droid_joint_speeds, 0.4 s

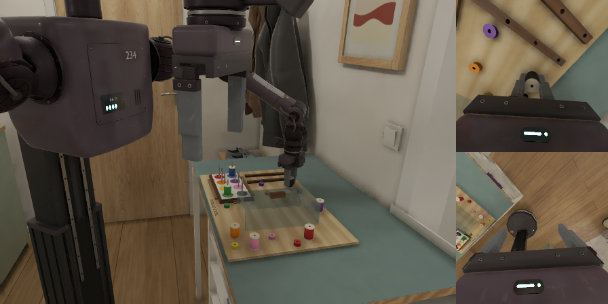R joints -31 146 51 100 -84 45 141, 466 -212 451, 0 0 -100, 0 -100 0, 110. L joints 75 73 -112 64 -56 11 60, 403 594 32, 0 0 -100, 42 91 0, 26. Torso joints 834. Base. Camera 623 -545 559, -37 87 -34, 92 40 1

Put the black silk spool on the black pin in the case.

[0.00, 0.00, 0.00, 0.00, 0.00, 0.00, 0.00, 0.00, 0.08, 0.07, 0.03, 0.09, -0.10, -0.05, -0.02, 1.00, 0.000, 0.000, 0.000, 0.000]
